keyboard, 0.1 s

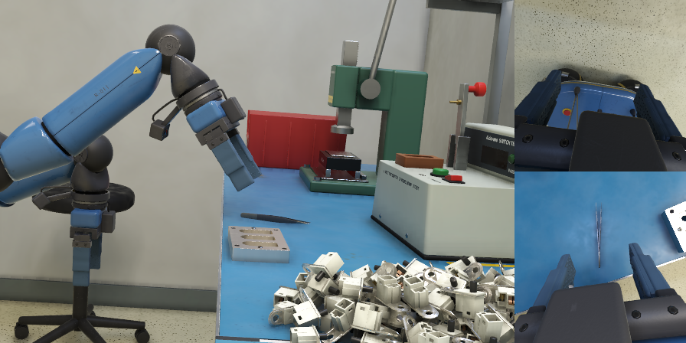R -4 162 1006, 58 81 -8, -14 0 -99, 70. L -288 395 1205, 0 100 0, 4 0 -100, 94. Camera 991, 1 15 99, 100 -8 0

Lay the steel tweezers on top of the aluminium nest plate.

R> d6 f5 e1 l1 x11
